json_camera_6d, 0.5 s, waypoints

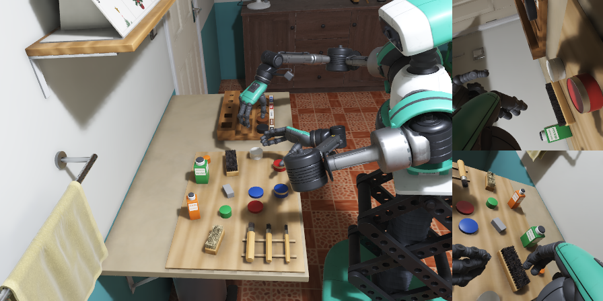R 103 -113 1323, 8 81 58, -78 41 -46, 64, tips 15 7 124, 24 86 125, 6 86 125, -10 40 66, -22 39 59. L 165 7 1264, -84 55 -3, 42 61 -67, 96, tips 15 12 123, 21 -106 124, 4 -106 125, -13 -107 122, -28 -104 102. Base. Camera 857, -8 -81 -58
{"right": {"position": [0.103, -0.113, 1.323], "rotation": [0.615, 0.418, -0.668, -0.784, 0.412, -0.464], "gripper": 0.064, "thumb": [0.015, 0.007, 0.124], "index": [0.024, 0.086, 0.125], "middle": [0.006, 0.086, 0.125], "ring": [-0.010, 0.040, 0.066], "little": [-0.022, 0.039, 0.059]}, "left": {"position": [0.165, 0.007, 1.264], "rotation": [0.350, 0.577, 0.738, 0.423, 0.606, -0.674], "gripper": 0.096, "thumb": [0.015, 0.012, 0.123], "index": [0.021, -0.106, 0.124], "middle": [0.004, -0.106, 0.125], "ring": [-0.013, -0.107, 0.122], "little": [-0.028, -0.104, 0.102]}, "base": [0.000, 0.000, 0.000]}

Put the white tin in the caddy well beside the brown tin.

{"right": {"position": [0.103, -0.112, 1.323], "rotation": [0.612, 0.418, -0.671, -0.786, 0.410, -0.462], "gripper": 0.064, "thumb": [0.015, 0.007, 0.124], "index": [0.024, 0.086, 0.126], "middle": [0.006, 0.086, 0.125], "ring": [-0.010, 0.040, 0.066], "little": [-0.021, 0.040, 0.059]}, "left": {"position": [0.180, -0.021, 1.347], "rotation": [0.279, 0.674, 0.684, 0.339, 0.597, -0.727], "gripper": 0.096, "thumb": [0.015, 0.012, 0.123], "index": [0.021, -0.106, 0.124], "middle": [0.004, -0.106, 0.125], "ring": [-0.013, -0.107, 0.122], "little": [-0.028, -0.104, 0.102]}, "base": [0.000, 0.000, -0.001]}
